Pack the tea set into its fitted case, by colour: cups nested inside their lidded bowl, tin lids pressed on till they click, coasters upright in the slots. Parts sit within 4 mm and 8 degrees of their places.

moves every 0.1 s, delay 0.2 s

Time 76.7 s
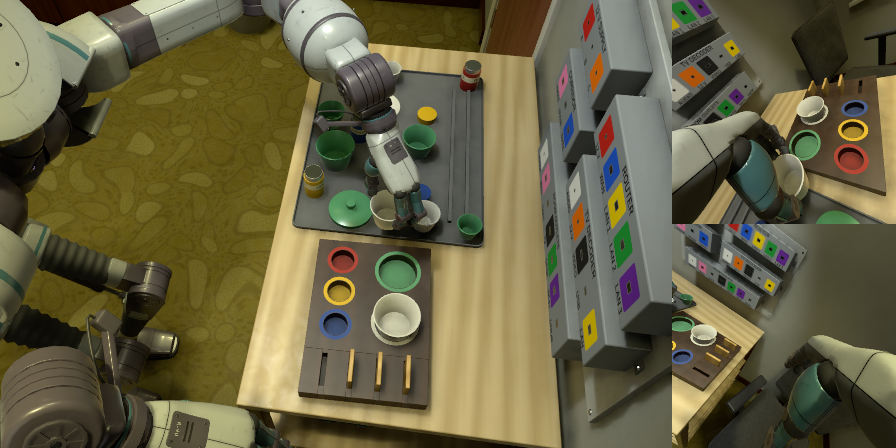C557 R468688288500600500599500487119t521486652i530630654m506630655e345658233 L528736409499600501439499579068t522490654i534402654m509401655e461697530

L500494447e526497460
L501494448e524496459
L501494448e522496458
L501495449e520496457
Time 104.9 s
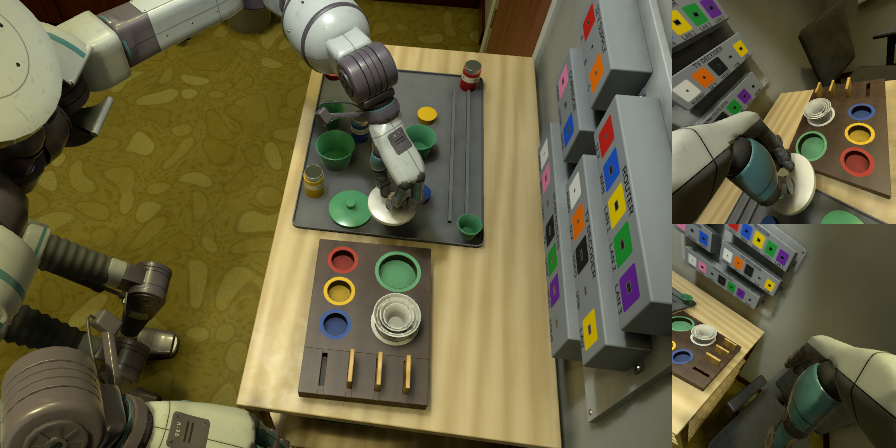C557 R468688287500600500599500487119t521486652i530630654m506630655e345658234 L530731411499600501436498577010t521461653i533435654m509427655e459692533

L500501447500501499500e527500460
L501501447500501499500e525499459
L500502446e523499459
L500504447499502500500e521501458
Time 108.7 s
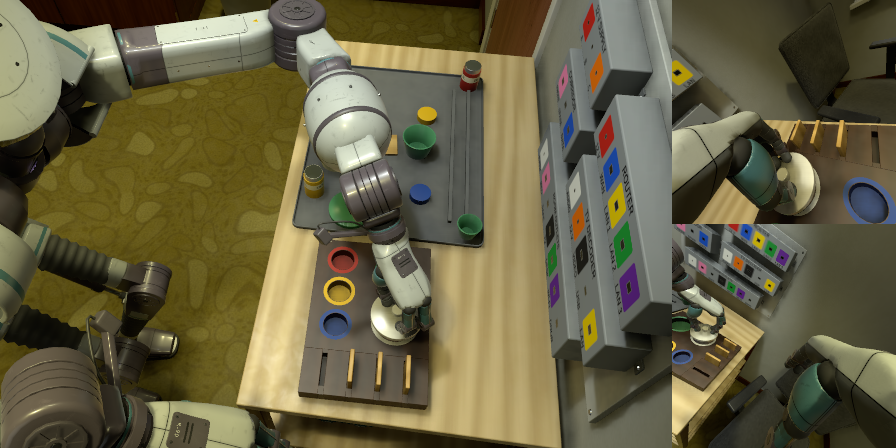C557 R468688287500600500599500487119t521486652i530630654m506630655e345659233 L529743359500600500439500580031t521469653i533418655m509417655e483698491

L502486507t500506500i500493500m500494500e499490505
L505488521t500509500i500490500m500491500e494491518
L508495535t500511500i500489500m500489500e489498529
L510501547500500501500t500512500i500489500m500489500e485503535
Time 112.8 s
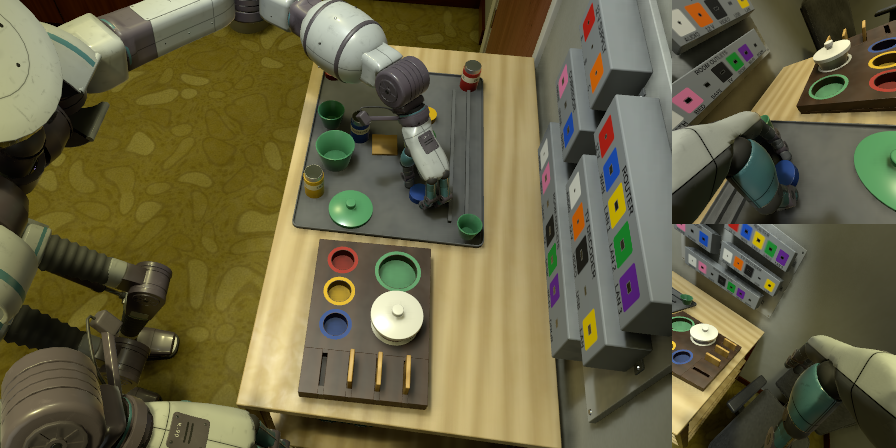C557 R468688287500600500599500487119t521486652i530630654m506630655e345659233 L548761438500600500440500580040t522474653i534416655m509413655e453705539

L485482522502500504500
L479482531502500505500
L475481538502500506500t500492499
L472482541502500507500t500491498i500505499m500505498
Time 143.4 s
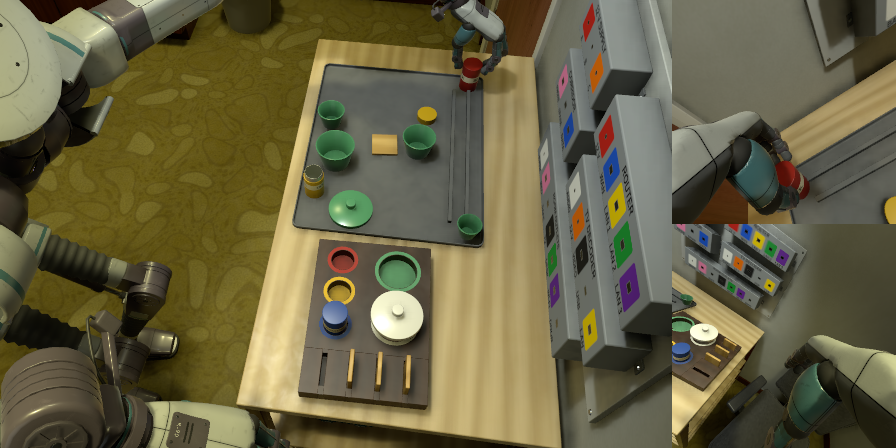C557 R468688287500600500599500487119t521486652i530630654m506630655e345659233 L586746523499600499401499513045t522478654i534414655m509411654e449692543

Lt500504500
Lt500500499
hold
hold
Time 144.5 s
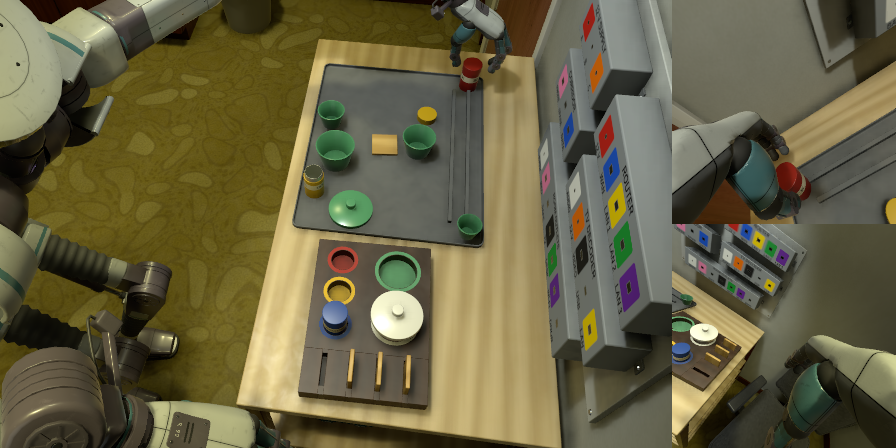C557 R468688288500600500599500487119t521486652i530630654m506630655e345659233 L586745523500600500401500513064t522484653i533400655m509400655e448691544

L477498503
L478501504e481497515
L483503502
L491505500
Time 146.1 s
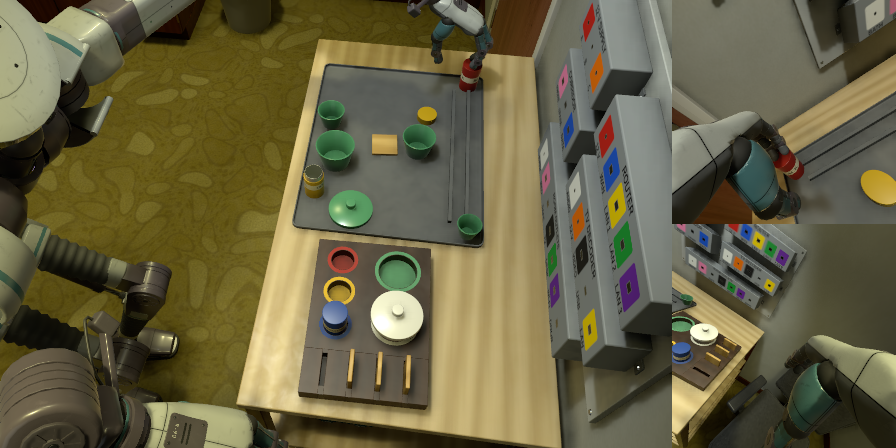C557 R467688287500600501599500487119t521486652i530630654m506630655e345659233 L575743525502600500401502513063t522484653i534400654m509400654e437691552

L515495498i499501500m500499500
L520498497m499501499
L522501497e520497484
L518502498
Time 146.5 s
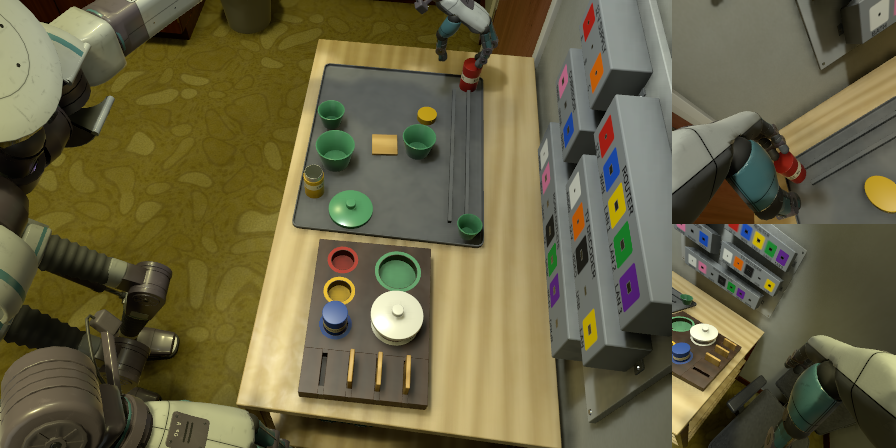C557 R468688287500600500599500487119t521486652i530630654m506630655e345659233 L579741524500600500401500513065t522484653i534399654m510399655e442690549

L511501499
hold
hold
hold
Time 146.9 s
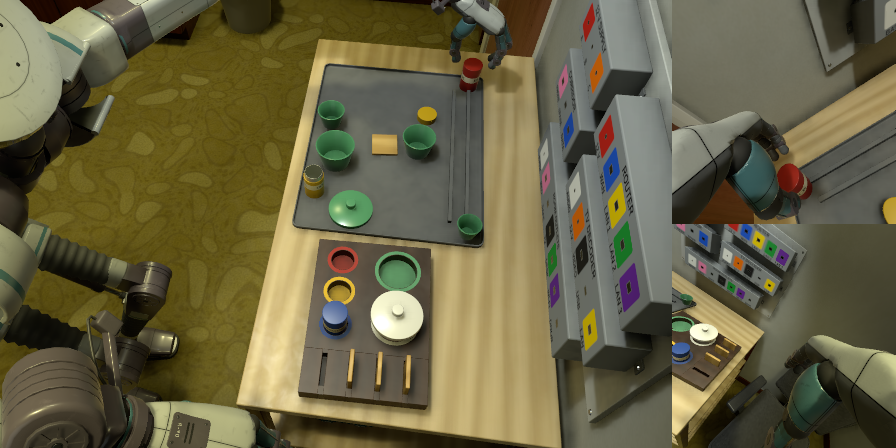C557 R468688287500600500599500487119t521486652i530630654m506630655e345658233 L586742523499600500401499513064t522484653i533399654m509400654e449690544

L500500500
L501501500t500498500i500502500m500502500
L501506500t500495500i500505500m500505500
L500511500
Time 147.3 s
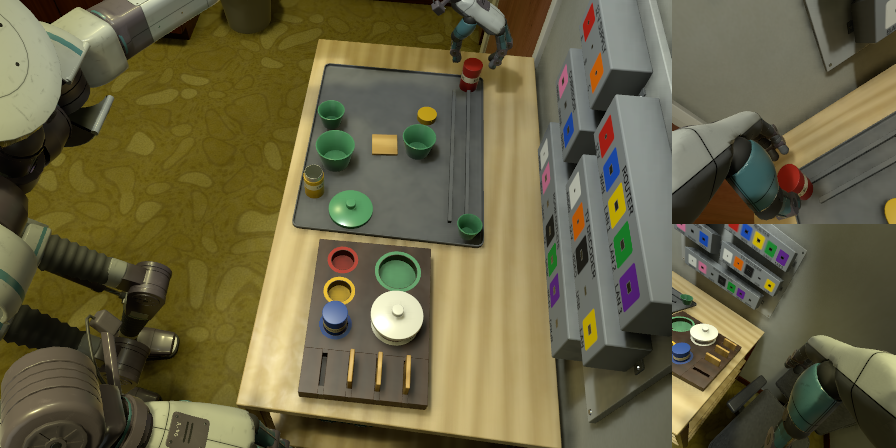C557 R468688288500600500599500487119t521486652i530630654m506630655e345659233 L586742523499600500401499513064t522484653i533399654m509400654e448690544

L500513500t499495500i500505500m500505500
L500510500t499496500i500505500m500505500
L500506500m500505500
Lt500497500i500505500m500505500
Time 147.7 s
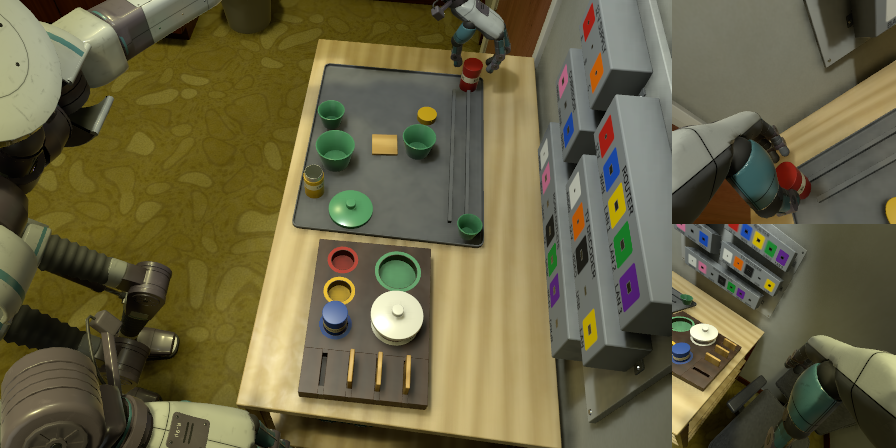C557 R468688287500600500599500487119t521486652i530630654m506630655e345659233 L586745523499600500401499513055t522480653i533404654m509405654e449691543

Lt500497500i500504500m500505500
Lt500496500i500504500m500505500
Li500504500m500505500
Lt500501500i500504500m501500500
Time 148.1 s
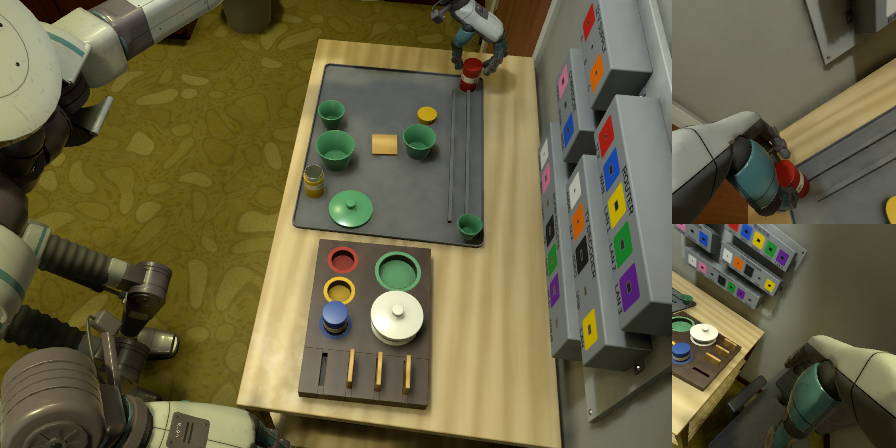C557 R468688287500600500599500487119t521486652i530630654m506630655e345659233 L586747523499600500401499513045t521476653i533410654m509411654e449692543

Li500504500m500499500
Li500504500
Li500504500
Lt500497500i500501500m500502499
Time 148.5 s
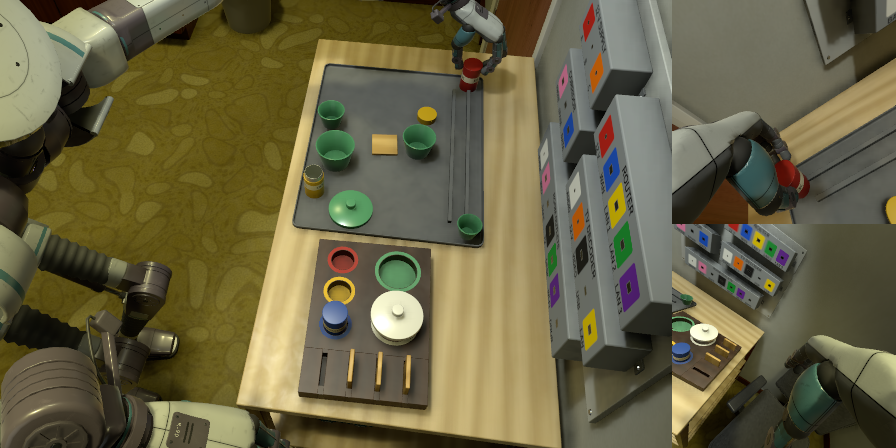C557 R468688287500600500599500487119t521486652i530630654m506630655e345659233 L586747523499600500401499513042t521476653i533414654m509412655e449692543

Lt501492499i500501499m500504498
Lt501487498i500503499m500506498
Li499505499
Lt501489498i499506499m500506499
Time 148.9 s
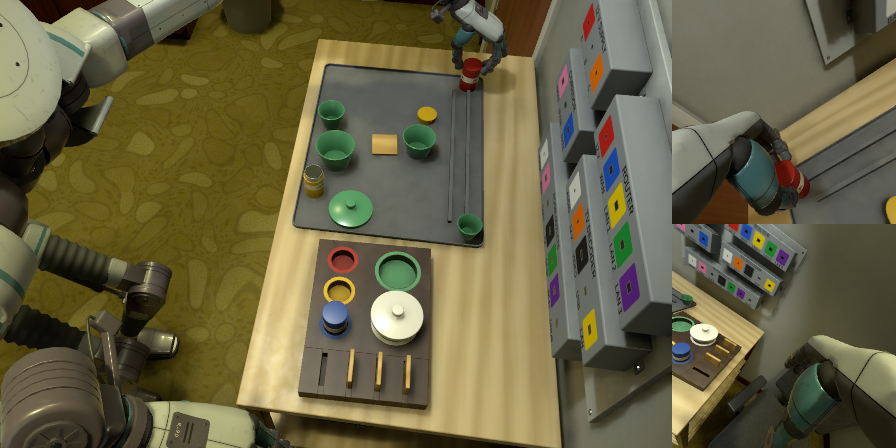C557 R468688287500600500599500487119t521486652i530630654m506630655e345659233 L586747523499600500401499513040t521475653i534416654m509413654e449692543

L500497500
L500491500t500490499
L499483498500501500500t500493499i500504499m500504499
L495475492500502501500
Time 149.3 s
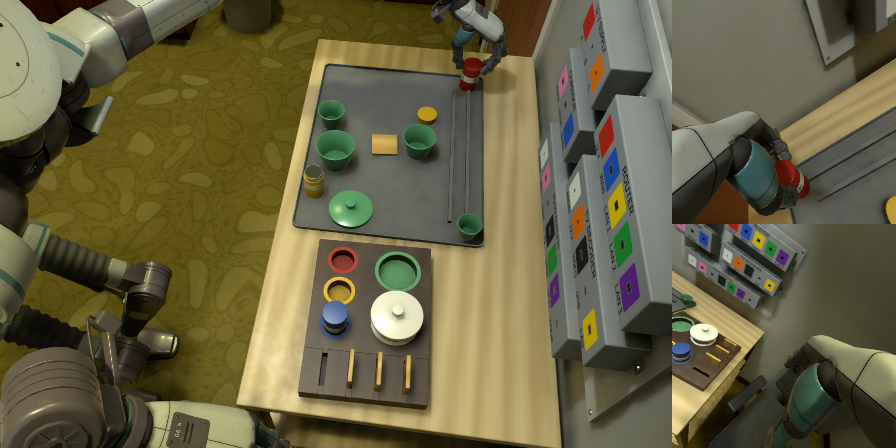C557 R468688287500600500599500487119t521486652i530630654m506630655e345659233 L586747523499600500401499513039t522474653i533416654m509414654e449692543

L490472483500503501500t500491499m500504499e497488503
L483474471500505501500t500489499i499504499m500505499e493488506
L477480462500506502500t501488498i499505499e491491507
L475485457499506503500m500506498e492494506
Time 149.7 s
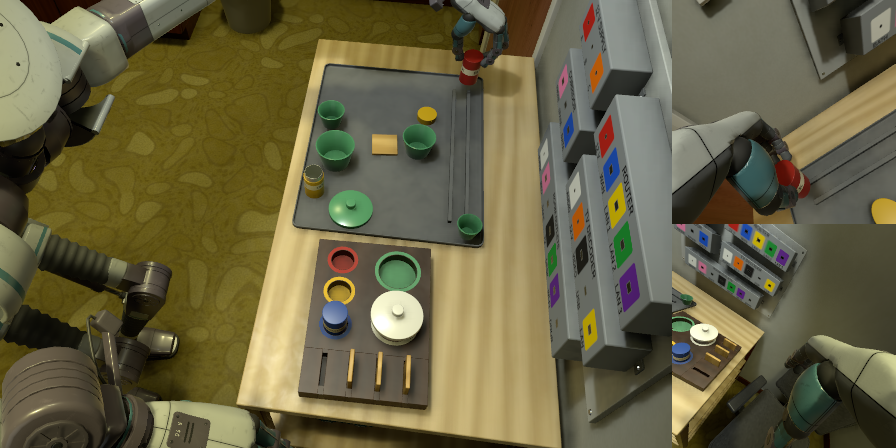C557 R468688288500600500599500487119t521486652i530630654m506630655e345659233 L583736518499600500401499517039t521475653i534417654m509414654e448689544

L474491455499507503500e493496505
L473495454499507503500e495498504
L474497454499506502500e496497503
L473500454499506503500
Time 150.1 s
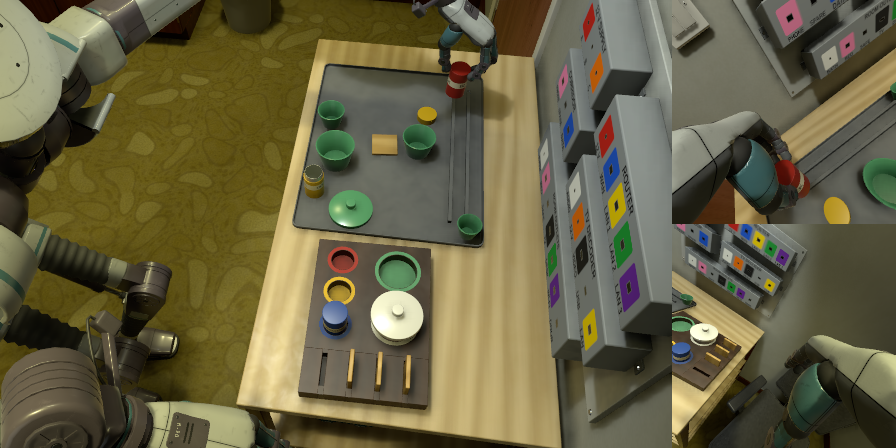C557 R468688287500600500599500487119t521486652i530630654m506630655e345659233 L572730499496600500404496526039t522474653i534416654m509414654e444686547

L473499454499507503500
L473501454499507503500
L473500454499507502500e504499497
L473500454499507502500e505497496
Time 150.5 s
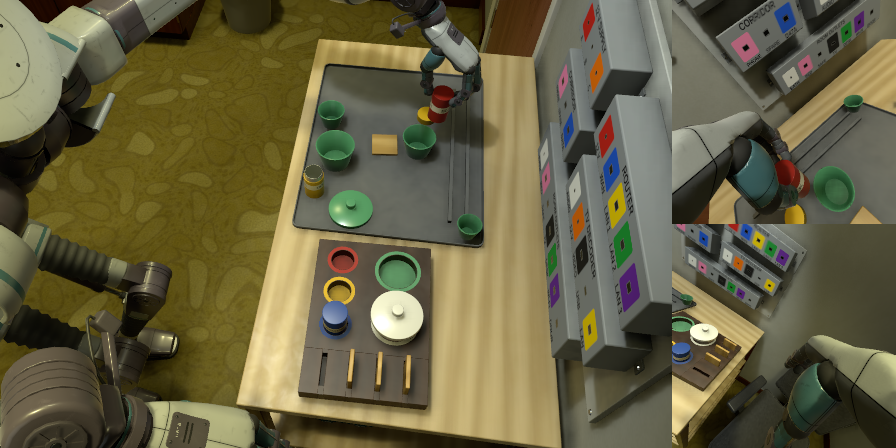C557 R468688287500600500599500487119t521486652i530630654m506630655e345659233 L560729479493600500407493535039t522474653i534416654m509414654e443685548

L473500454499506503500e506497495
L473500453499506503500e510498492
L474500453499507502500e511499491
L474501455500507502500e511499491
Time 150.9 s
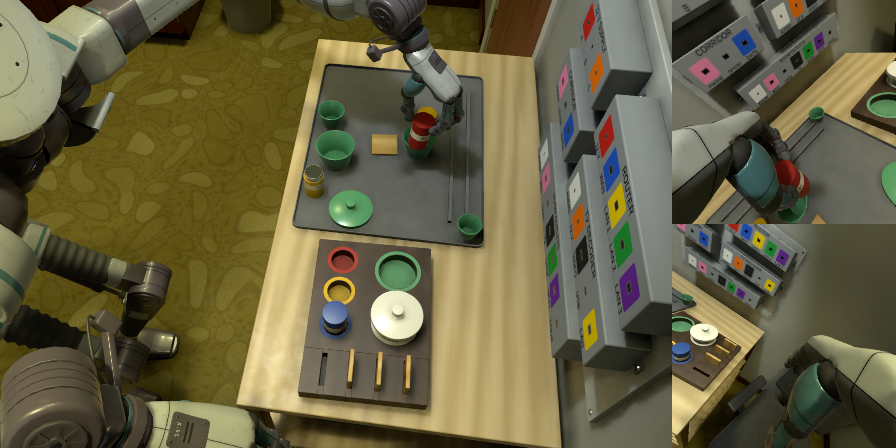C557 R468688288500600500599500487119t521486652i530630654m506630655e345658233 L549730462490600500410491543039t522474653i534416654m509414654e444684547

L474500455499506503500e513498489
L473500454499506503500e514496487
L473499454499506502500
L473500454499507502500
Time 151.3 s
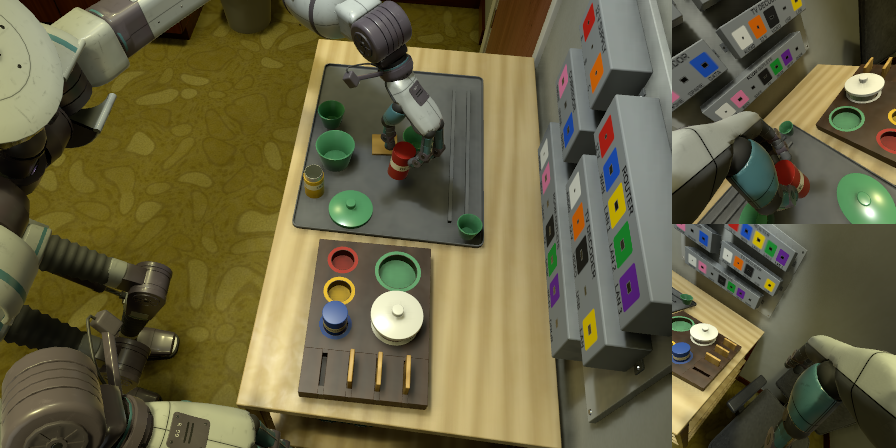C557 R468688287500600500599501487119t521486652i530630654m506630655e345659234 L536730439487599501416488553039t522474653i534416654m509414654e449684543

L473503455500507503500
L474501455500506503500e519497480
L474501454499506502500e518495480
L474502454499506502500e519498478
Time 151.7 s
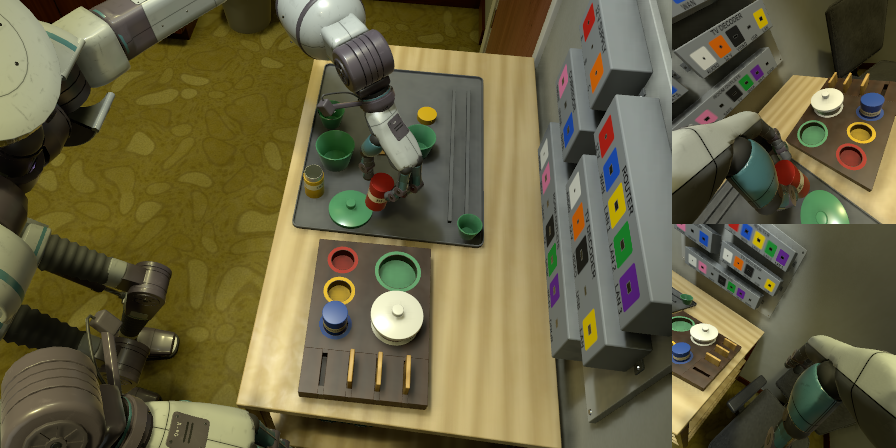C557 R468688288500600500599500487119t521486652i530630654m506630655e345658233 L524730419484599503422486561039t522474653i534416654m509414654e456683536

L474505457499506502500e519499476
L477509462499506502500e517500477
L483511470499505502500
L490514483
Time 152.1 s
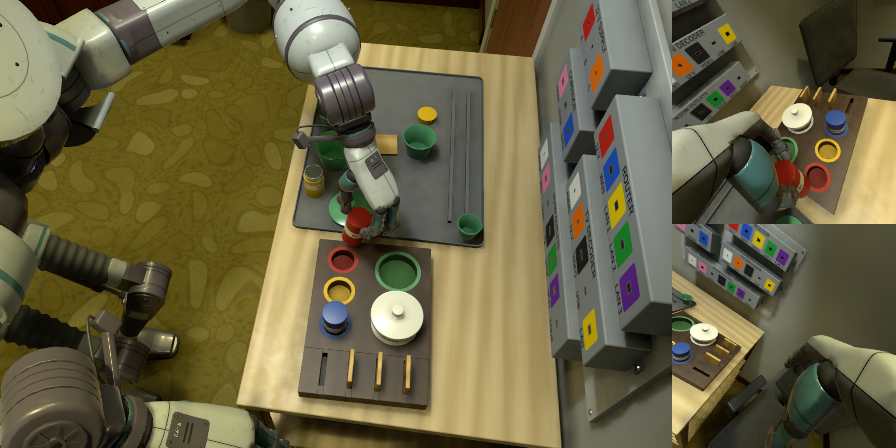C557 R468688287500600500599500487119t521486652i530630654m506630655e345658233 L513731401482598503427485567039t522474653i534416654m509414654e465682526

L496514494
hold
L500502501t499489498
hold
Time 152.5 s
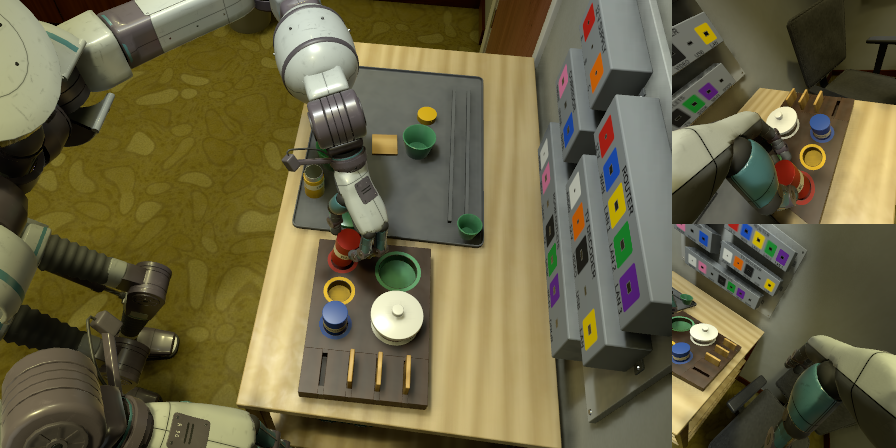C557 R468688287500600500599500487119t521486652i530630654m506630655e345658233 L508737393481598504431484570039t522474653i534416654m509414654e469684520

hold
hold
hold
L501501500501501500500
L501503500
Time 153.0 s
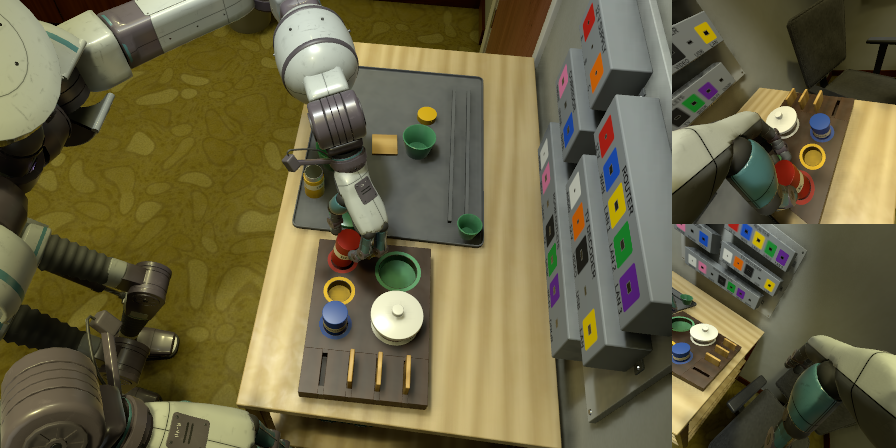C557 R468688287500600500599500487119t521486652i530630654m506630655e345658233 L508737393481598503431484570039t521474653i534417654m509414654e469684521

L501504500
L500504500
L500504500
L500504500
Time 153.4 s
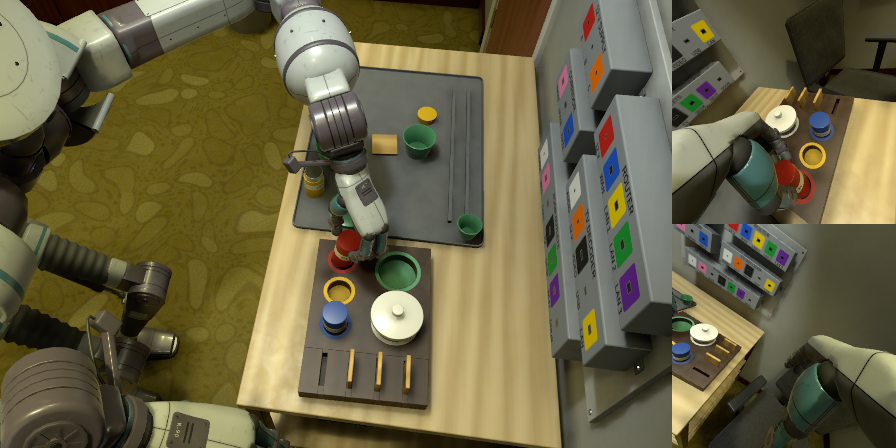C557 R468688287500600500599500487119t521486652i530630654m506630655e345658233 L508739393481598504431483571039t521474653i534417654m509414654e469685520

L501503500t501489498
L502503500
L501503500500500499500
L498503500499500497500
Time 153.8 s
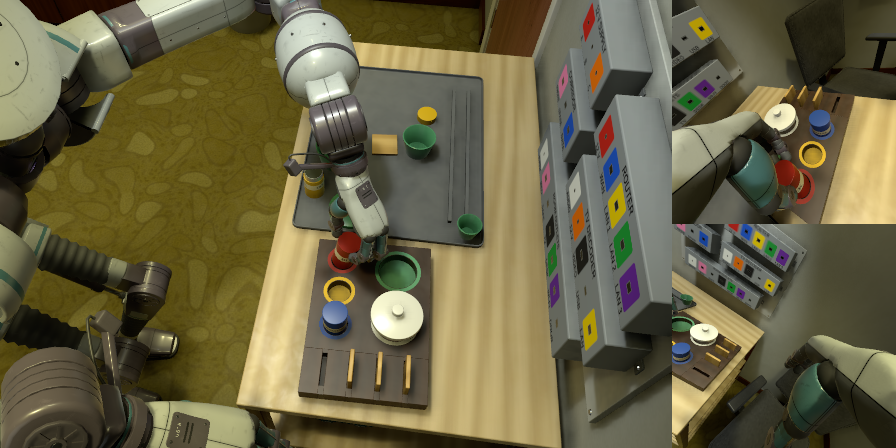C557 R468688287500600500599500487119t521486652i530630654m506630655e345658233 L509740393481598504431483571039t521474653i534417654m509414654e469686520

L496503500499500494500
L494504501499500493500
L493505502499500492500
L493506501498500492500e494501508
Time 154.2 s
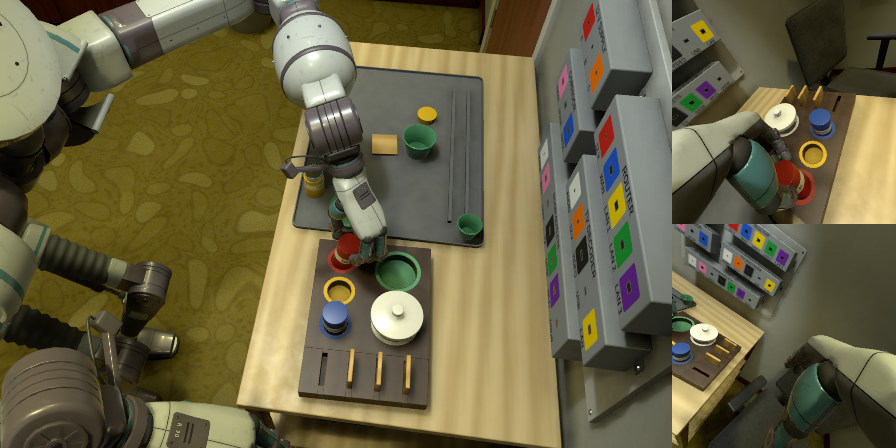C557 R468688287500600501599500487119t521486652i530630654m506630655e345658233 L508742393485599503431487571039t521475653i534417654m509414654e468686521

L494506501498500493500
L495505501499500495500
L497504500500500497500
L498503500
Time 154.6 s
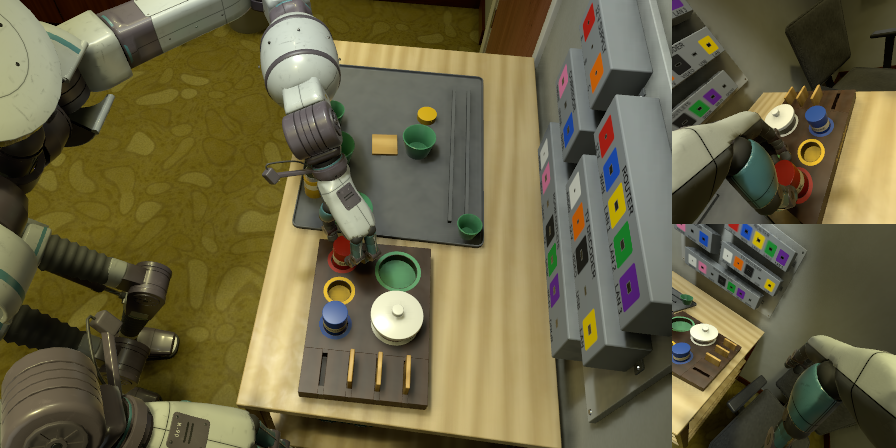C557 R468688287500600501599500487119t521486652i530630654m506630655e345659233 L506744394497600501430497571039t521475653i534417654m509414654e466687525

hold
hold
L501501500t501491499i500504499m500504499
Lt500497500i500501500m500501500
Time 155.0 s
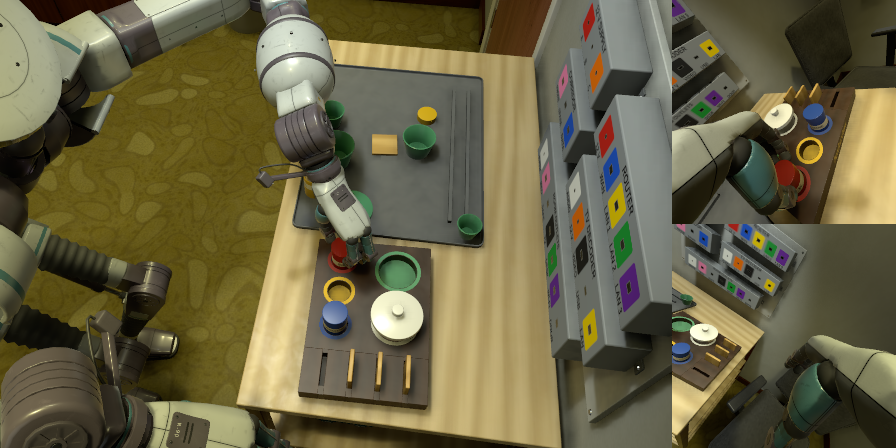C557 R468688287500600500599500487119t521486652i530630654m506630655e345659233 L505745394499600501430499571039t521475653i534417654m509414654e465688525

Lt500501500i500499500m500499500
hold
Lt500501500i500499500m500499500
Li500499500m500499500
Lt500503500i500496500m500497500
Lt500506500i500491500m500492500
Lt500509500i500487500m500490500
Lt500510500i500486500m500488500
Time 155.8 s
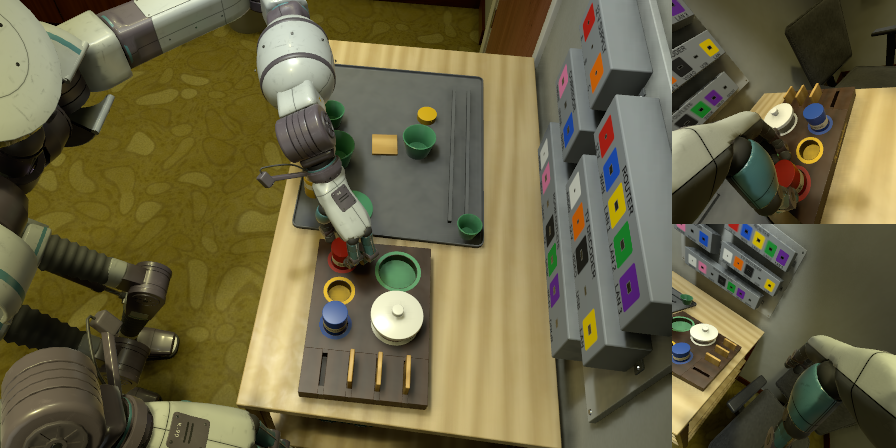C557 R468688287500600500599500487119t521486652i530630654m506630655e345659233 L505746394499600501430499571044t521477653i534414654m509412654e465688525

Li500490500m500491500
Lt501503500
Lt501500500
hold
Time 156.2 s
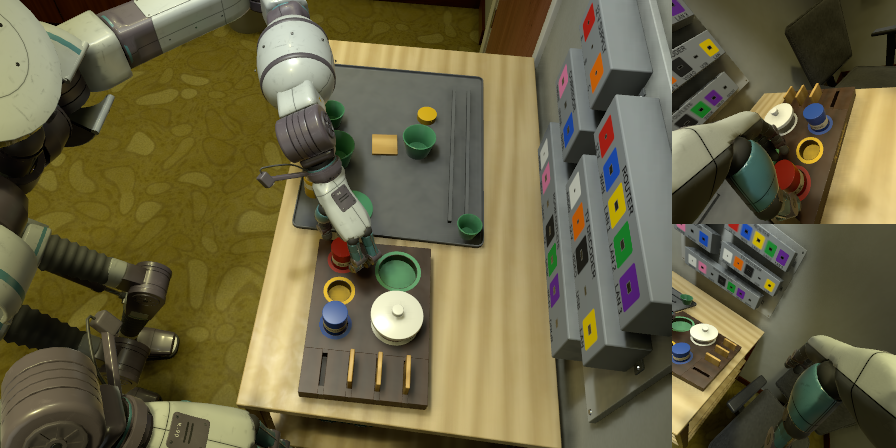C557 R468688287500600500599500487119t521486652i530630654m506630655e345659233 L505746394499600501430499571068t521488653i534399655m509399654e465688525

L500498500t500499500
L500491500
L501485503
L506482514
L513484527
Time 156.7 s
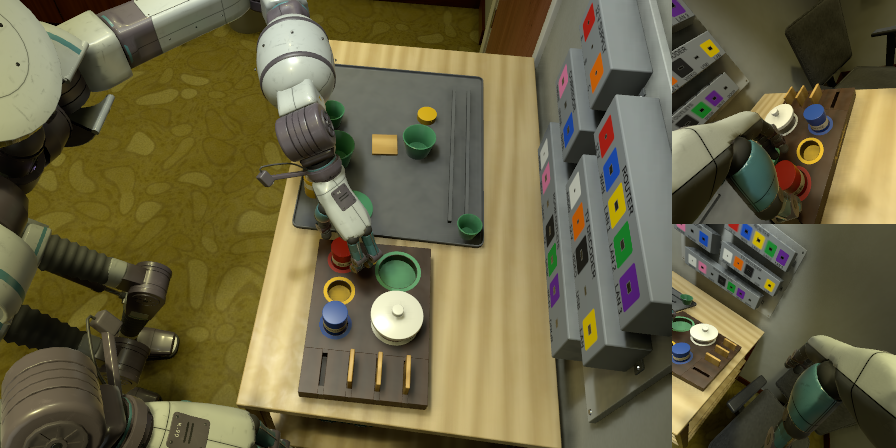C557 R468688287500600500599500487119t521486652i530630654m506630655e345659233 L505744394499600501430499571070t521487653i534397655m509397654e465688525

L519488538e478495526
L522492545e475496527
L524494547e474499527
L523497547500500500500e475501524
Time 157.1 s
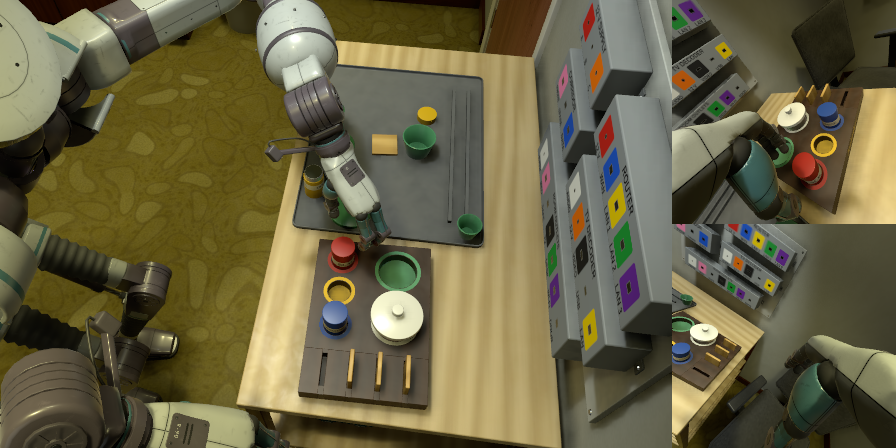C557 R468688287500600501599500487119t521486652i530630654m506630655e345659233 L510737404499600501430499571070t521487653i534397655m509397654e459685533

L524499547e476502522
L524500547
L523500547500500500500
L523499547
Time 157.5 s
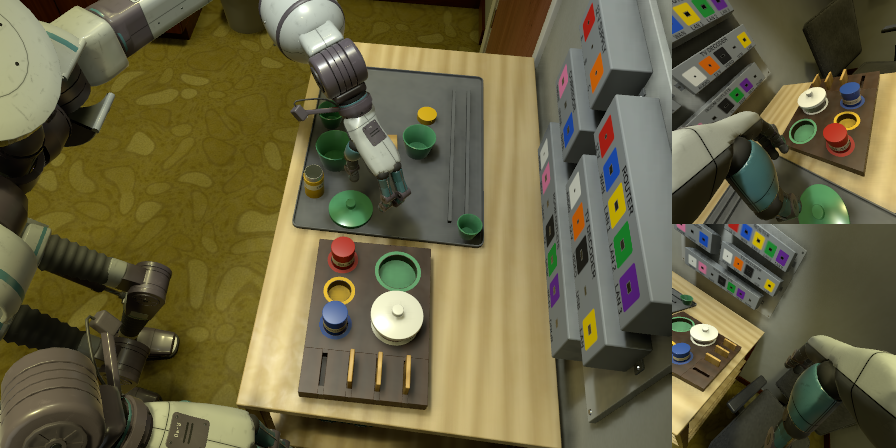C557 R468688287500600501599500487119t521486652i530630654m506630655e345659233 L521736425499600501430499571070t521487653i534397655m509397654e448685544

L524500547e483502513
L524500547e486500510
L524500547500500499500e487502509
L524500547e488500508
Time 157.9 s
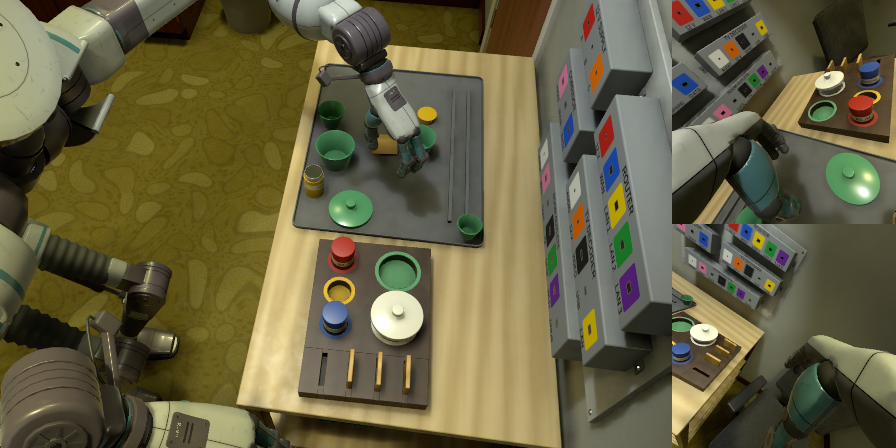C557 R468688288500600501599500487119t521486652i530630654m506630655e345659233 L531736446499600500430499571070t521487653i534397655m509397654e440687550

L523503547
L523504547
L523508546
L524509546
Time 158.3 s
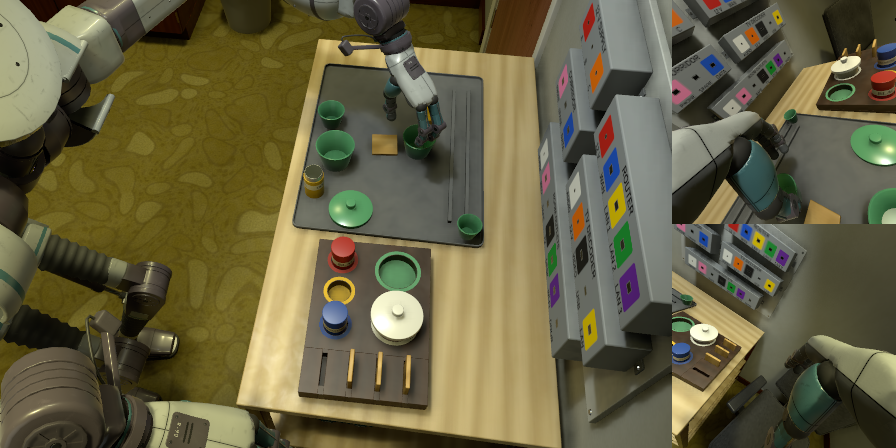C557 R468688287500600501599500487119t521486652i530630654m506630655e345659233 L541736464500600500430500571070t521487653i534397655m509397654e435688554

L522516544e500504500
L520522540e502504499
L515529531e501507499
L511533521
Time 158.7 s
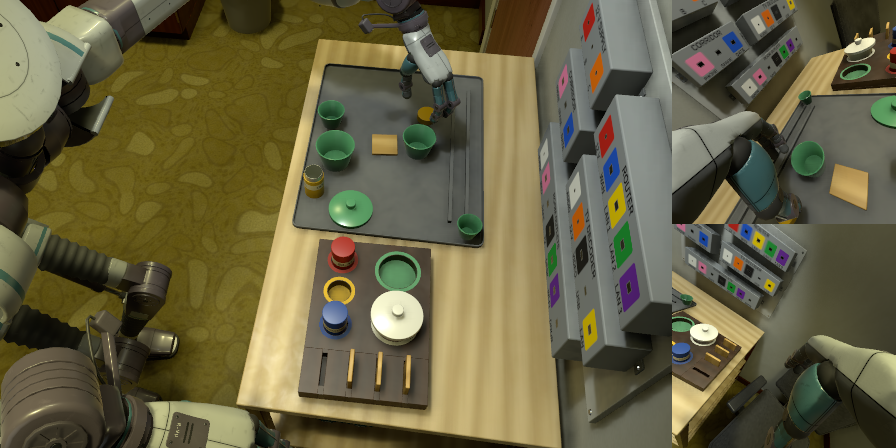C557 R468688287500600501599500487119t521486652i530630654m506630655e345659233 L552741487499600500430500571070t521487653i534397655m509397654e434691554

L506528511
L501522504
L499511500
hold
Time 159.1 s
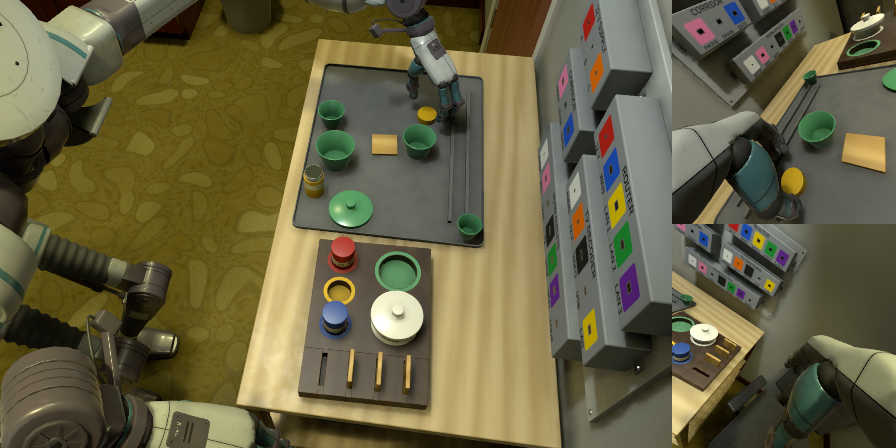C557 R468688288500600500599500487119t521486652i530630654m506630655e345658233 L557753497499600500430500571070t521487653i534397655m509397654e435694554

hold
hold
L501505499499499500500t500498500i500502500m500502500
L501511499t500495500i500505500m500505500
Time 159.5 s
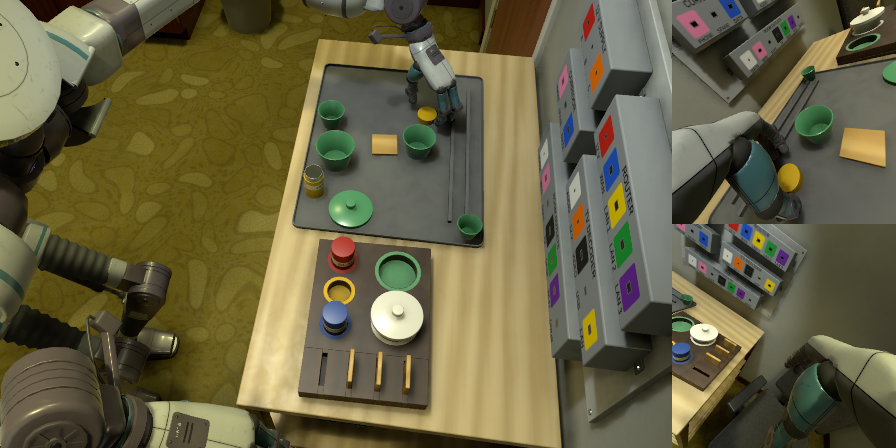C557 R468688287500600500599500487119t521486652i530630654m506630655e345658233 L557756497500600500430500571070t521487653i534397655m509397654e435695554

L500512500t500495500
L499509500t500495500i500505500m500505500
L500504500t500496500i500505500m500505500
L500501500t500496500i500505500m500505500
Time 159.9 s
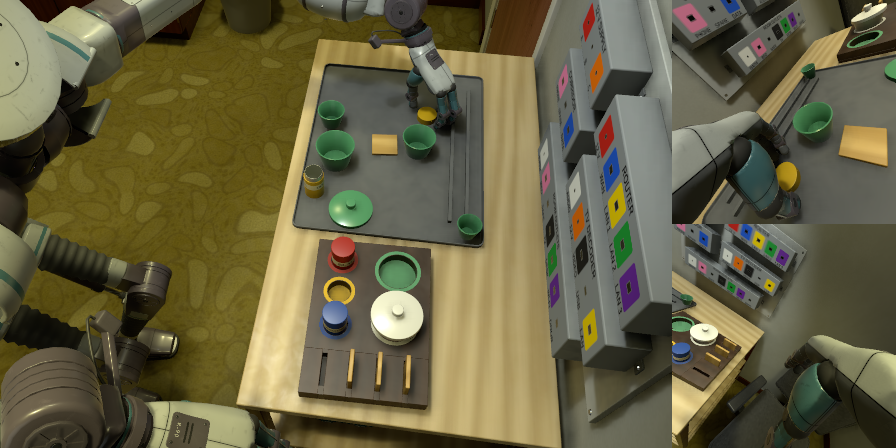C557 R468688287500600500599500487119t521486652i530630654m506630655e345658233 L557760497500600500429500571062t522484653i534401655m509401654e435696553

Lt500496500i500505500m500505500
Lt500496500i500505500m500505500
Lt500496500i500505500m500505500
Lt500496500i500505500m500505500
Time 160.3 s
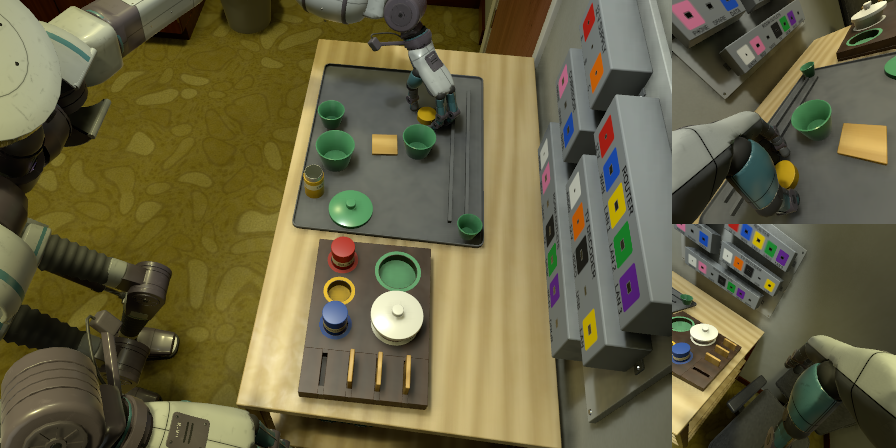C557 R468688287500600500599500487119t521486652i530630654m506630655e345658233 L557761497500600500429500571052t522479653i534407655m509406654e435697554

Lt500496500i500505500m500505500
Lt500496500i500505500m500505500
Lt499501500i500505500m500499500
Li500505500m500499500
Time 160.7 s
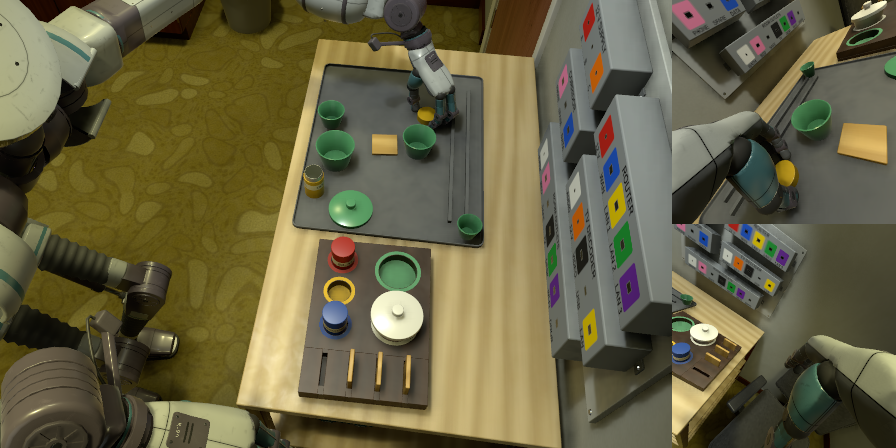C557 R468688287500600500599500487119t521486652i530630654m506630655e345658233 L557761497500600500429500571043t522475653i534413655m509412655e435697554

Lt500496499i500501499m500502499
Lt501491499i499501499m500505499
L500499500t501492499i499499499m500504499
L500494500i499501500
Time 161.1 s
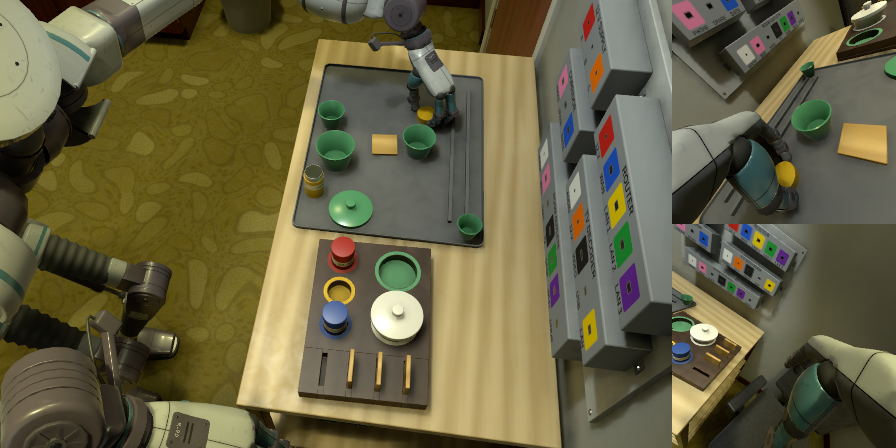C557 R468688287500600500599500487119t521486652i530630654m506630655e345658233 L557761497500600500429500571042t521477653i534417655m509412655e435697554

L499486499i500502500
L496475496501502501500t500493499i500503500m500504499e499490501
L490467491501504502500e500487501
L480466482501507503500t501492499i500503499m500505499e498488502
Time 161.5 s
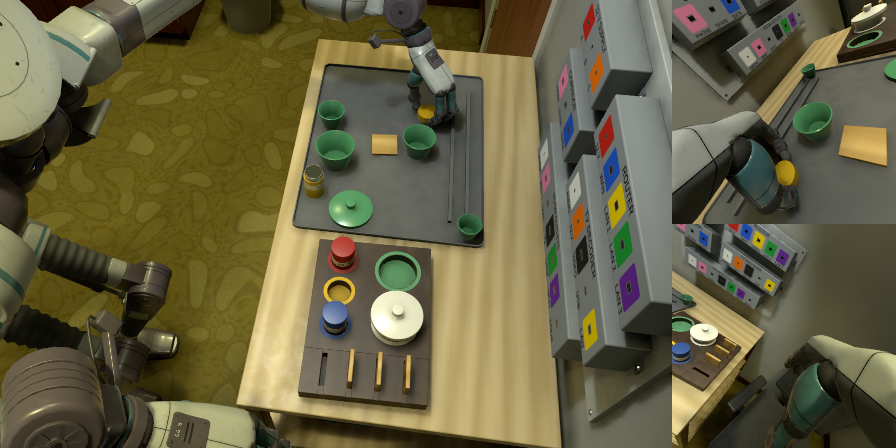C557 R468688288500600500599500487119t521486652i530630654m506630655e345658233 L557759497500600500429500571040t522474653i533415654m509413655e435696554

L471470474501508504500
L465477468502509504500t501491499
L461484466502509504500t500490498i499504499m499505498
L460490465501509505500
